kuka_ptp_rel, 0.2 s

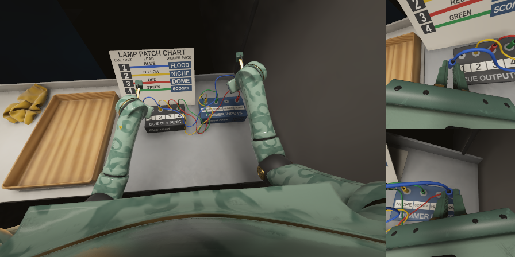R joints 27 2 -7 94 18 -92 11, 596 -244 219, 67 -15 -73, 23 -89 40, 12. L joints 14 1 -16 103 10 -90 19, 530 197 175, 67 17 -72, -23 -88 -42, 12. Torso joints 454. Base. Head -4 59. Camera 100 -5 676, 51 -4 -86, -7 -100 0

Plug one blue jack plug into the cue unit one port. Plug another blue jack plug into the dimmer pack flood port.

R: PTP_REL {A1 -0.19, A2 0.15, A3 2.48, A4 -7.61, A5 3.01, A6 11.13, A7 1.50}
R: GRIP(0.1)
L: PTP_REL {A1 1.96, A2 0.12, A3 2.69, A4 -6.45, A5 4.23, A6 8.51, A7 2.99}
L: GRIP(0.0)
